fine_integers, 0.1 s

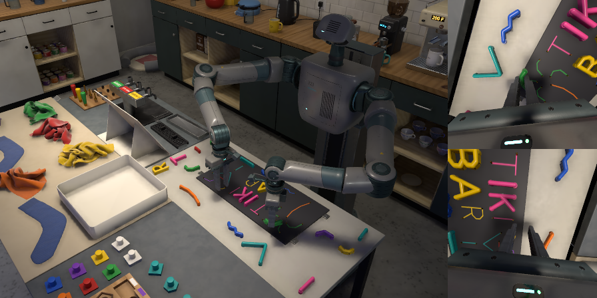R 632 -95 71, -1 0 -100, 100 -5 -1, 33. L 631 195 65, 0 0 -100, -81 -59 0, 13. Base. Camera 1480 905 1171, -54 -62 -57, -75 66 -1
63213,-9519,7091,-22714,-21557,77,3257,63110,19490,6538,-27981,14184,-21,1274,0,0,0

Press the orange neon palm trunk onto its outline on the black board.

68099,-15032,6824,-22909,-21436,78,3257,60953,16172,5700,-27877,14350,-25,0,7,12,-2
